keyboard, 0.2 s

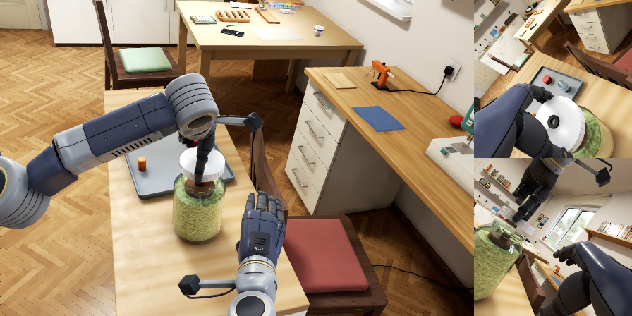R 95 557 496, 8 68 73, 7 -73 68, 96, tips 15 -12 123, 21 106 124, 4 106 125, -13 107 122, -28 104 102. L -13 501 616, 0 100 1, -6 1 -100, 87, tips 15 3 125, 24 -100 125, 6 -99 125, -10 -42 56, -22 -41 51. Base. Camera 1581, 8 62 78, 99 -12 0

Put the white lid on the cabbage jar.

L> d1 f8 s2 q1 x15
